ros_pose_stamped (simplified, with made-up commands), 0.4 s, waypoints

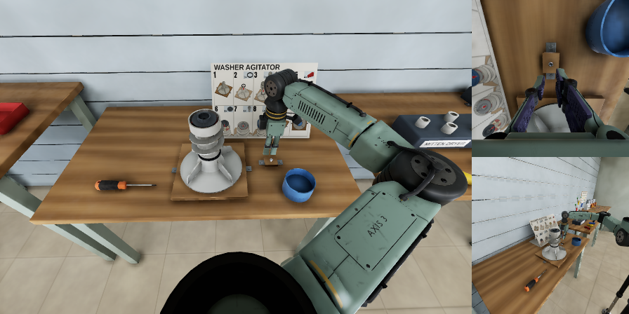R 742 -103 86, 0 0 -100, -100 -6 0, 20. Base. Head 2 49. Camera 234 3 608, 66 2 -75, 3 -100 0
pose: {position: {x: 0.7418, y: -0.1025, z: 0.0861}, orientation: {x: -0.728, y: 0.685, z: 0.000, w: 0.002}}
gripper: {position: 0.0202}
base: {forward: 0.0000, left: 0.0000, turn_left: 0.000}
head: {pan: 0.032, tilt: 0.850}

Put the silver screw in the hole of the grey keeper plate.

pose: {position: {x: 0.7429, y: -0.1185, z: 0.0392}, orientation: {x: -0.728, y: 0.685, z: 0.000, w: 0.002}}
base: {forward: 0.0001, left: 0.0002, turn_left: 0.000}
